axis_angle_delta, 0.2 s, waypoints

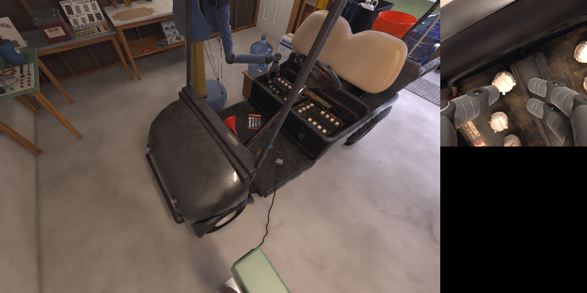R 510 -662 566, 1 0 -100, 90 -44 1, 37, tips 0 -31 177, 15 29 178, -15 29 178. Base. Camera -934 -1977 1822, 29 51 -81, 87 -50 0

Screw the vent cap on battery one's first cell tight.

position: -1.2 1.2 0.0; rotation: 0.01 0.03 1.00 17.2; thumb: 0.0 0.0 0.0; index: 0.0 0.0 0.0; middle: 0.0 0.0 0.0
base: 0.0 0.0 0.0
